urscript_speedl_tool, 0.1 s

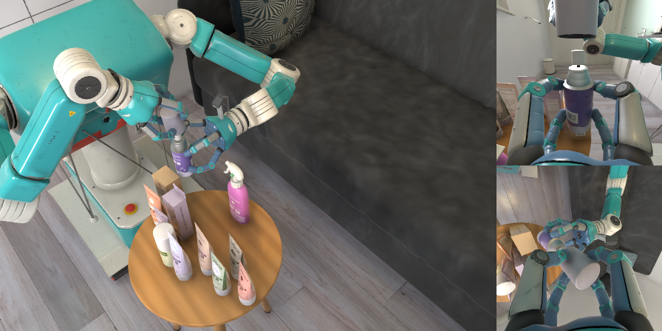R -181 606 669, 51 78 36, 86 -45 -25, 38, tips 0 -26 123, 25 0 122, 0 26 122, -26 0 123. L -174 720 678, -77 4 -63, -47 -71 53, 55, tips 0 33 123, 35 0 123, 0 -35 123, -34 0 123. Camera 1447, -4 75 66, 100 5 0

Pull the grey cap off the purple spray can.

speedl(in_tool([-0.130, -0.036, -0.068, 0.04, 0.04, -0.06]), a=5) # right
rq_move(207) # right
set_thumb([0.000, 0.000, 0.000]) # right
set_index([0.000, 0.000, 0.000]) # right
set_middle([0.000, 0.000, 0.000]) # right
set_ring([0.000, 0.000, 0.000]) # right
speedl(in_tool([-0.015, -0.040, -0.007, 0.08, 0.14, 0.01]), a=5) # left
rq_move(174) # left
set_thumb([0.000, 0.000, 0.000]) # left
set_index([0.000, 0.000, 0.000]) # left
set_middle([0.000, 0.000, 0.000]) # left
set_ring([0.000, 0.000, 0.000]) # left
